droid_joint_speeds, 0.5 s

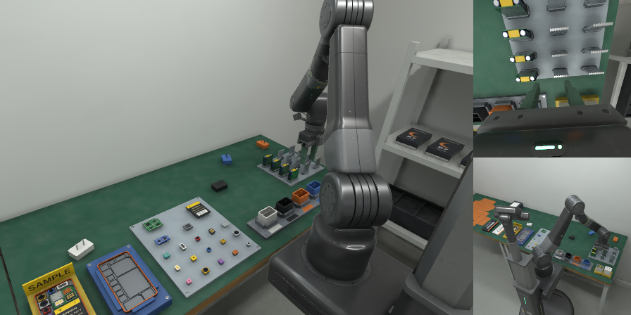R joints 37 43 92 0 45 -37, 401 -342 88, 0 0 -100, 0 -100 0, 49. Torso joints 475. Base. Camera -154 569 643, 63 -61 -48, -66 -74 6

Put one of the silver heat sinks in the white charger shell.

[0.05, 0.09, -0.12, 0.03, 0.03, -0.07, 0.56, 0.000, 0.000, 0.000, 0.000]
